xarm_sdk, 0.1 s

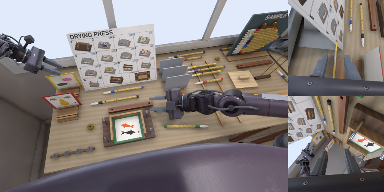R 383 -106 931, 39 78 -48, -78 0 -63, 35. L 652 300 939, -3 -64 -77, -100 0 3, 35. Base. Head -12 59. Camera 122 -14 1456, 50 -10 -86, -20 -98 0
right.set_servo_cartesian([382.8, -106.4, 931.5, -127.4, 37.6, -51.6])
right.set_gripper_position(274)
left.set_servo_cartesian([652.2, 299.8, 939.5, 177.4, -40.0, -88.6])
left.set_gripper_position(267)
base.move(0.0, 0.0, 0.0)
head.move(-11.6, 59.0)

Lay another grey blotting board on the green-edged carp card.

right.set_servo_cartesian([417.2, -146.8, 932.6, -138.0, 43.3, -58.5])
left.set_servo_cartesian([652.4, 300.0, 939.2, 177.4, -40.0, -88.5])
head.move(-11.4, 58.8)
